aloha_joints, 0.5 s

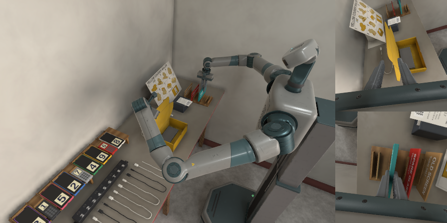R joints 64 68 -75 86 80 -79 -70, 581 -555 108, 1 0 -100, 100 -4 1, 11. L joints 65 36 -48 87 94 -79 -55, 707 121 308, 12 -68 -73, -98 4 -20, 40. Torso joints 844. Base. Camera 253 928 1096, 31 -70 -64, -91 -42 2
[1.135, 0.628, -0.844, 1.527, 1.640, -1.381, -0.958, 0.31, 1.113, 1.180, -1.303, 1.501, 1.403, -1.387, -1.218, 0.08, 0.844, 0.000, 0.000, 0.000]

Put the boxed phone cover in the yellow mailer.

[1.135, 0.627, -0.845, 1.523, 1.639, -1.381, -0.961, 0.31, 1.184, 1.188, -1.258, 1.821, 1.315, -1.426, -0.888, 0.00, 0.844, 0.000, 0.000, 0.000]
